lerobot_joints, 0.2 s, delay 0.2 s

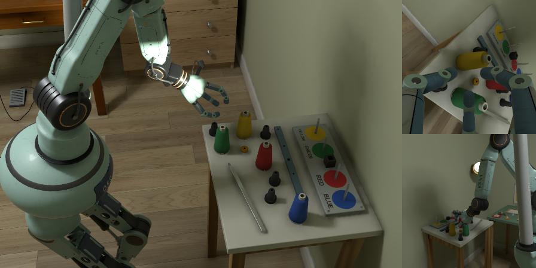R joints -51 24 141 48 -46 44, 348 287 119, 73 17 -67, 52 -77 37, 40, tips 0 -28 147, 24 14 147, -24 14 147. Torso joints 251. Base. Camera 537 -908 1198, -14 69 -71, 98 21 0
{"j1.pos": -51.0, "j2.pos": 24.0, "j3.pos": 140.6, "j4.pos": 48.1, "j5.pos": -45.8, "j6.pos": 44.0, "grip.pos": 28, "thumb_x.pos": 0.0, "thumb_y.pos": -28.2, "thumb_z.pos": 147.1, "index_x.pos": 24.2, "index_y.pos": 13.8, "index_z.pos": 146.6, "middle_x.pos": -24.2, "middle_y.pos": 13.8, "middle_z.pos": 146.6, "t1.pos": 251.1, "forward.pos": 0.0, "left.pos": 0.0, "turn_left.pos": 0.0}

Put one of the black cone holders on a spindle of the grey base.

{"j1.pos": -50.6, "j2.pos": 27.4, "j3.pos": 141.1, "j4.pos": 45.0, "j5.pos": -48.5, "j6.pos": 47.9, "grip.pos": 28, "thumb_x.pos": 0.0, "thumb_y.pos": -28.2, "thumb_z.pos": 147.1, "index_x.pos": 24.1, "index_y.pos": 14.2, "index_z.pos": 146.4, "middle_x.pos": -24.1, "middle_y.pos": 14.1, "middle_z.pos": 146.4, "t1.pos": 251.2, "forward.pos": -0.1, "left.pos": 0.0, "turn_left.pos": 0.0}
